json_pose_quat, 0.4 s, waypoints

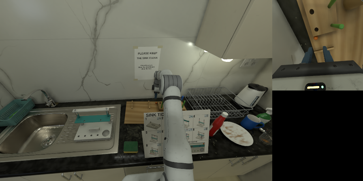R 751 -105 992, 0 0 -100, -97 25 0, 33. Base. Camera 11 142 1634, 79 -6 -61, -8 -100 0
{"arm": {"position": [0.751, -0.105, 0.992], "rotation": [0.002, -0.613, 0.790, 0.001], "gripper": 0.033}, "base": [0.000, 0.000, 0.000]}

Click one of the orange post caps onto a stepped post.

{"arm": {"position": [0.756, -0.117, 0.980], "rotation": [0.002, -0.613, 0.790, -0.002]}}
